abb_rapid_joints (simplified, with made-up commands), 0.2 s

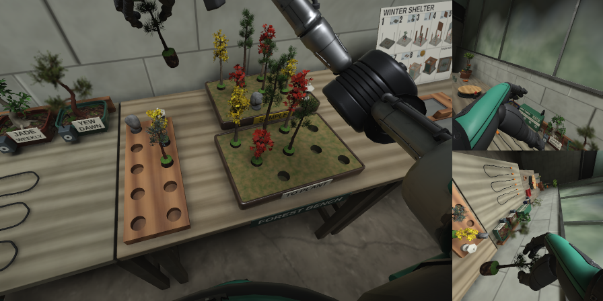R joints 74 22 -42 86 68 -74 -57, 608 -23 1211, 64 2 -77, -2 100 1, 35, tips 15 22 124, 24 72 125, 6 71 125, -10 43 56, -22 42 51. L joints -2 20 81 142 68 -82 40, 286 496 1258, 86 -29 -43, -46 -79 -40, 96, tips 15 12 123, 21 -106 124, 4 -106 125, -13 -107 122, -28 -104 102. Torso joints 331. Base. Head -17 48. Camera 95 -23 1382, 60 -20 -78, -30 -95 1
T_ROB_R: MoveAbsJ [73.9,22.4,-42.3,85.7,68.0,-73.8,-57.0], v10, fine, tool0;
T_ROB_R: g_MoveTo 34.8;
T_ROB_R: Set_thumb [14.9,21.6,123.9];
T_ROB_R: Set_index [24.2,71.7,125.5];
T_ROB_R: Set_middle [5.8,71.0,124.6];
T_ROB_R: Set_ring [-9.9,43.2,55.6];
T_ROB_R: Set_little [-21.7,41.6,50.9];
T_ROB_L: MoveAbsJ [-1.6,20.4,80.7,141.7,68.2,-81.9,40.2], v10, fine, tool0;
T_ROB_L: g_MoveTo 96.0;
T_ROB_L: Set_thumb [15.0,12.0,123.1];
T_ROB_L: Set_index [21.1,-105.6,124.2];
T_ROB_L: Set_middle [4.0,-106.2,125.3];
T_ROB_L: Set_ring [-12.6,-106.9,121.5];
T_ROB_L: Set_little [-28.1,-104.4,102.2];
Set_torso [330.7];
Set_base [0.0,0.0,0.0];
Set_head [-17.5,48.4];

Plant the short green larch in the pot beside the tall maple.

T_ROB_R: MoveAbsJ [73.6,27.6,-38.6,87.0,71.8,-76.6,-59.9], v300, fine, tool0;
T_ROB_R: g_MoveTo 20.0;
T_ROB_R: Set_thumb [15.6,30.9,122.2];
T_ROB_R: Set_index [23.5,65.4,124.4];
T_ROB_R: Set_middle [5.7,66.3,123.2];
T_ROB_R: Set_ring [-10.3,42.6,55.7];
T_ROB_R: Set_little [-21.3,41.6,50.8];
